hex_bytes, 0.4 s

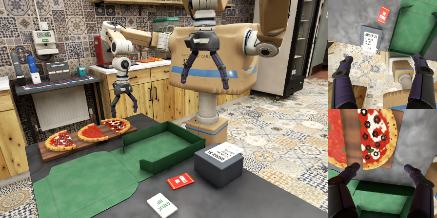R -206 364 954, -3 100 -3, 76 4 65, 98, tips 0 -58 146, 0 57 147. L 117 153 641, 0 100 0, -77 0 64, 126, tips 0 75 146, 0 -74 147. Base. Camera 465, -2 35 94, 100 4 0

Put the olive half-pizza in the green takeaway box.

94A7AE8ED80080080013C80078980A80087B8018037F6803800800800000800800800800800800800800800
